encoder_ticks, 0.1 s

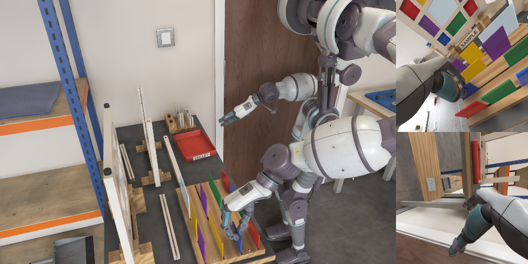R joints -38 6 -5 134 -28 -38 -25, 299 -269 -20, 37 -63 -69, 86 52 -1, 119, tips 21 -14 152, 30 130 154, 6 130 154. L joints 17 88 -50 119 10 -46 78, 473 537 56, 7 22 -97, -99 -12 -9, 0, tips 23 -51 153, 32 -69 152, 5 -70 155. Torso joints 568. Base. Camera 643 1110 774, -9 -85 -53, -99 13 -4
1610,2119,1994,3575,1729,1618,1760,119,21,-14,152,30,130,154,6,130,154,2243,3053,1476,3404,2167,1529,2932,0,23,-51,153,32,-69,152,5,-70,155,568,0,0,2048

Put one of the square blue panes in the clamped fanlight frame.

1610,2119,1994,3576,1729,1618,1760,119,21,-14,152,30,130,154,6,130,155,2243,3055,1476,3405,2167,1532,2932,0,26,-74,143,30,-55,146,6,-62,151,568,0,0,2048
